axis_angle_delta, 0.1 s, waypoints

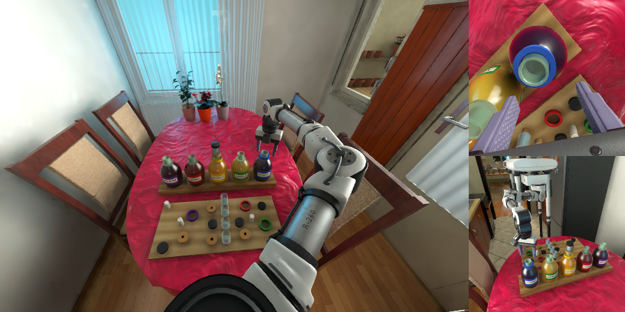R 811 -287 996, 1 -1 -100, -59 -81 0, 67. Base. Head -11 40. Camera 253 -17 1470, 75 -15 -64, -20 -98 0

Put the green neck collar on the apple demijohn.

position: -8.6 1.6 -4.1; rotation: 0.03 -0.02 -1.00 9.2; gripper: 7.1
base: 0.0 0.0 0.0
head: 0.4 0.0
